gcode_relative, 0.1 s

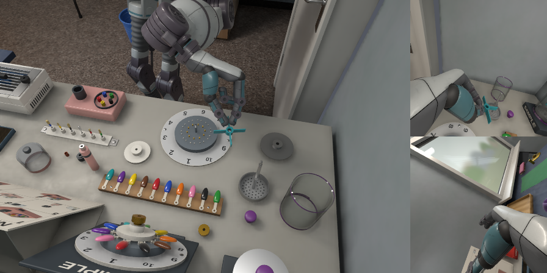R 656 -81 359, 69 73 5, 73 -68 -13, 119, tips 21 -14 152, 30 130 154, 6 130 155. L 440 616 157, 50 46 -74, 68 -73 0, 0, tips 24 -49 152, 25 -67 153, 9 -56 79. Base. Camera 833 797 670, -50 -31 -81, -53 85 0

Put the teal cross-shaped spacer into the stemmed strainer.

T2 G91 G1 X1.1 Y16.3 Z4.9 A0.0 B-0.1 C0.6 S0.0
